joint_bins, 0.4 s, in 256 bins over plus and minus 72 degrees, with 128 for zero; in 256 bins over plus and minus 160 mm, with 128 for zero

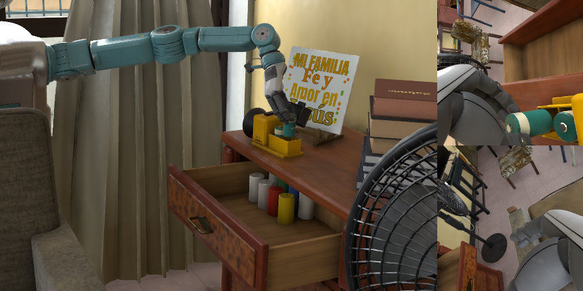R joints 117 38 -47 141 -100 91 -16, 420 -32 464, 21 91 -35, 83 -36 -42, 96, tips 15 -12 123, 21 106 124, 4 106 125. L joints -44 115 53 29 135 -68 -101, 581 702 283, 28 43 -86, -71 70 12, 26, tips 15 -25 124, 21 -66 125, 4 -66 125. Torso joints 135. Camera 1929 -276 721, -83 47 -30, 49 87 2

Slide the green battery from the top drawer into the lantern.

128 128 128 128 128 128 128 255 128 128 128 128 128 128 128 128 128 126 127 129 127 130 128 123 28 128 128 128 128 128 128 128 128 128 128
